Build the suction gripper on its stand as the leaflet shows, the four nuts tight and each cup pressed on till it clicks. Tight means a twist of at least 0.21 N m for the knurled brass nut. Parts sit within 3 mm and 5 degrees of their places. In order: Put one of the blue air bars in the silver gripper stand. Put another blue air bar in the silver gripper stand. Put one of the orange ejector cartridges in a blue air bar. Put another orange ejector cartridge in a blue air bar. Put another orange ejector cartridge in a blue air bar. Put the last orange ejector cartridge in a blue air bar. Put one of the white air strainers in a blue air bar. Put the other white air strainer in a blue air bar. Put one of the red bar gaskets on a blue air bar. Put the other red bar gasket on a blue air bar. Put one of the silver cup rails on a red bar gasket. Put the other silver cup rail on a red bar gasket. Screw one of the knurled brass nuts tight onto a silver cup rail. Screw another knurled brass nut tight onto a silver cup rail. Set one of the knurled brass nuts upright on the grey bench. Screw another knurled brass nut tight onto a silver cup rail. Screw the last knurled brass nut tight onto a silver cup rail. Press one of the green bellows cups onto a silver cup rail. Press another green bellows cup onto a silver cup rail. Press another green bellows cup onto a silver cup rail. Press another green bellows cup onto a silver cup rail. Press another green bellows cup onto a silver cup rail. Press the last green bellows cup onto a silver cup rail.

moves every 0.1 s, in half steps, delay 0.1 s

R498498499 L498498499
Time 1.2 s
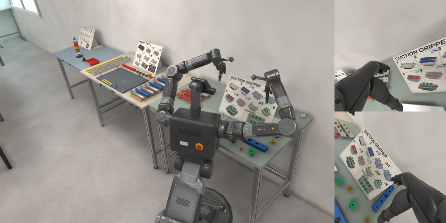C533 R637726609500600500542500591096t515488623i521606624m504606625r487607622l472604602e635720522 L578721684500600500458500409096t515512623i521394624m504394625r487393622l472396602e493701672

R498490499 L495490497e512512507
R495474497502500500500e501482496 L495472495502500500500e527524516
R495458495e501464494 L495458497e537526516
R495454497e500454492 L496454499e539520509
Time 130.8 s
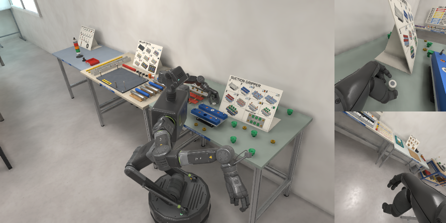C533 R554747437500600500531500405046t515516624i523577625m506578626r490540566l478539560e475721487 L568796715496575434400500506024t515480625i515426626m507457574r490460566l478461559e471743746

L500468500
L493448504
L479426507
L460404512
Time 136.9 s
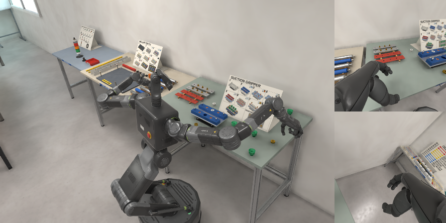C533 R647747541500600500593500462046t515516624i523577625m506578626r490540566l478539560e558720512 L458765721538582456424500435060t515490625i523417626m506413625r490460566l478461559e360748684

L636526492518518514500t500497500i500503500m500505500
L638524492519518512500t500501500m500501500
L636524492519520512500t500496499i500504499m500503499r500500499l501500499
L635524490521520511500t500500499i500501500m500501500r500500501l501500500
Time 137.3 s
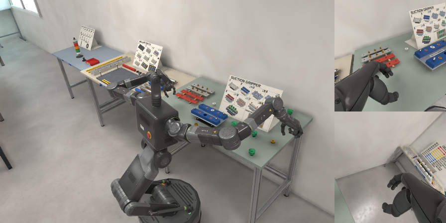C533 R647747541500600500593500462046t515516624i523577625m506578626r490540566l478539560e558720512 L485771720524590463416500445048t515485625i523423626m506421625r490460566l478461559e376740711

L635524490523520511500t500495500i500502500m500503500r500500499
L635524490523518509500t500500501i500499500m500501500r500500501
L633524491523518509500i500499500e658500557
L633526491523518509500e655494539
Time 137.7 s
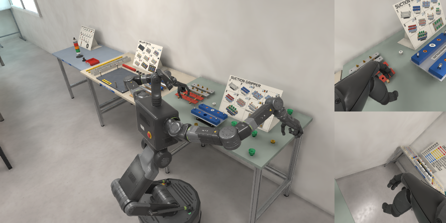C533 R647747541500600500593500462046t515516624i523577625m506578626r490540566l478539560e558720512 L512776718512596474409499458043t515482624i523425625m506423625r490460566l479461559e407739732

L633524491524518507500t500501500e655498522
L632524491522518505500e650502507
L628524492520516506500
L624520493519514504500
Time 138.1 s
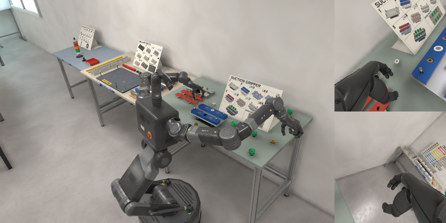C533 R647747541500600500593500462046t515516624i523577625m506578626r490540566l478539560e558721512 L540782716503599487404499471045t515483625i523423625m506423625r490460566l479461559e439739737

L607522493515510503500
L589522495513508501500
L564522499
L539522501506502499500
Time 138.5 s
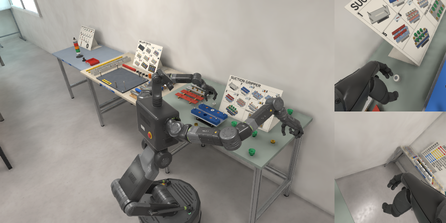C533 R648747541500600500593500462046t515516624i523577625m506578626r490540566l478539560e558721512 L563787714499600498402499479045t515483625i523423625m506423625r490460566l479461559e463740733

L517516504
L505506503
hold
hold
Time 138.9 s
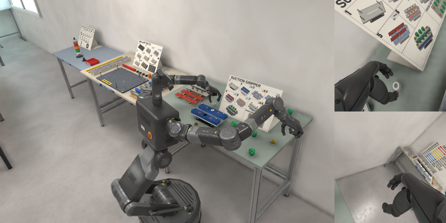C533 R647747541500600500593500462046t515516624i523577625m506578626r490540566l478539560e558721512 L569790714500600500402500480045t515483625i523423625m506423625r490460566l479461559e468742731

hold
hold
L494498501
hold
L494496499
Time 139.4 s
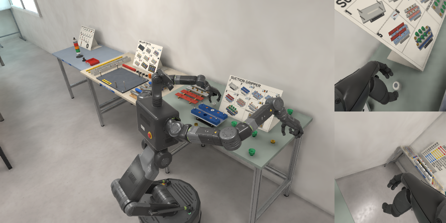C533 R648747541500600500593500462046t515516624i523577625m506578626r490540566l478539560e558721512 L568790715500600500402500480045t515483625i523423625m506423625r490460566l479461559e468742731

hold
hold
L498498500
L496504501t500494500i500505500m500504501
L493516498
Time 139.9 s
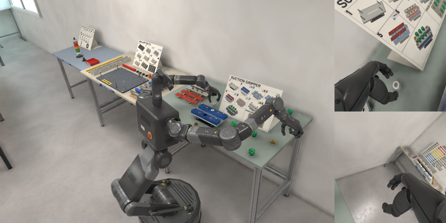C533 R647747541500600500593500462046t515516624i523577625m506578626r490540566l478539560e558721512 L568790714500600500402500480045t515483625i523423625m506423625r490460566l479461559e468742731

L491526498t500494500i500505500m500505500e498506500
L493528498t500495500i500505500m500506500e498506499
L498520500t500495500i500505500m500506500
L498514500t500495500i500505500m500505500
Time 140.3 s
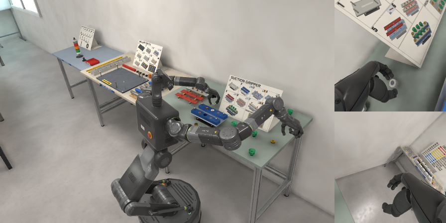C533 R648747541500600500593500463046t515516624i523577625m506578626r490540566l478539560e558720512 L567795714500600500402500480032t515476625i523430625m506430626r490460566l479461559e467743731

L498508500t500495500i500505500m500506500
Lt500495500i500505500m500506500
Lt500495500i500505500m500506500
Lt500500499i500506500m500500499
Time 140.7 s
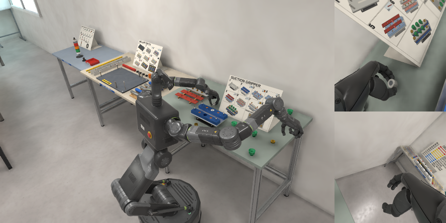C533 R648747541500600500593500462046t515516624i523577625m506578626r490540566l478539560e558720512 L567797714500600500402500480021t515472625i524436626m506436626r490460566l479461559e467744731

Lt500494498i500502499m500502498r500500499
Lt501489497i499503499m500504498r500500497l500500498
Li499501499
Lt501492498m500503499r500500497l500500497
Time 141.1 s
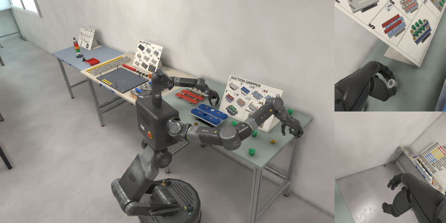C533 R647747541500600500593500462046t515516624i523577625m506578626r490540566l478539560e558720512 L567797714500600500402500480020t515471624i524437626m506436625r490460565l479460558e467744731

Li500503499m500504499r500500497
L496486501r500500497l500500498
L496458501i500504499r500500497l500500498
L494430491500502500500l500499498
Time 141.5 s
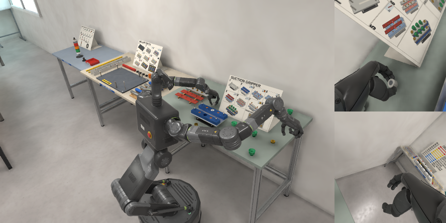C533 R648747541500600500593500462046t515516624i523577625m506578626r490540566l478539560e558720512 L567795714500600500402500480020t515471624i524436626m506436626r490460561l479460556e467744731

L488414474500504500500r500499498l500499498
L477418454500506500500
L467432430500508500500r500499498l500499498e494464501
L459454415498508500500t500492498m500505498e496470501
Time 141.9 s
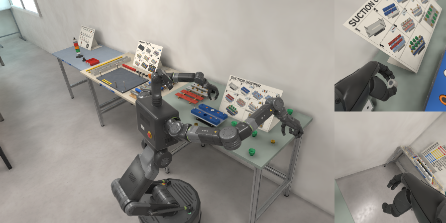C533 R647747541500600500593500462046t515516624i523577625m506578626r490540566l478539560e558720512 L564779707500600500401500483020t515471624i524436626m506436626r490459559l478459553e466738731

L455470408498508500500t500491498i499505498r499499498
L452478404500508500500l500500499
L454478402500510500500
L454480402498510500500i499504499r500499499
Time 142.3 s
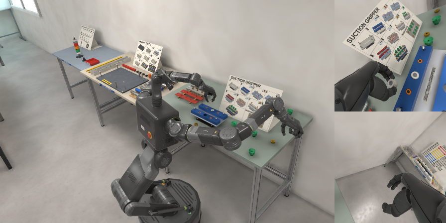C533 R647747541500600500593500463046t515516624i523577625m506578626r490540566l478539560e558721512 L555774688500600500401500489019t515471624i524437625m506436625r490458557l478459552e466733731

L454482404498510500500e523476486
L454486404500508500500e531476482
L458492409500508500500
L466508428
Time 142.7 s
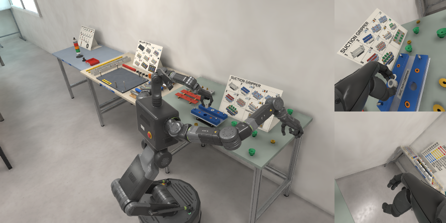C533 R647747541500600500593500462046t515516624i523577625m506578626r490540566l478539560e558720512 L546770668501600500400501495019t515471624i524437625m506436625r490458556l478459551e470729729

L477526456499504502500
L487532479
L494524493
L496514499
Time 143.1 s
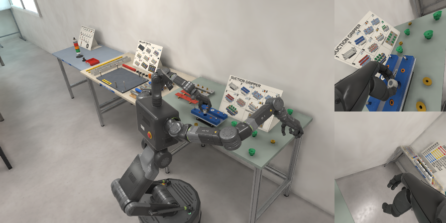C533 R648747541500600500593500462046t515516624i523577625m506578626r490540566l478539560e558720512 L543775659500600500400500498019t515471624i524437625m506436625r490458556l478459551e475730726

L498508500
L498504500
L498502500
hold
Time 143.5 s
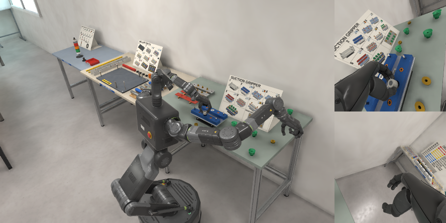C533 R647747541500600500593500463046t515516624i523577625m506578626r490540566l478539560e558720512 L543777659500600500400500498019t515471624i524437625m506436625r490458556l478459551e476732726

hold
hold
L498498500501500498500
L498500499
L498502499503500497500
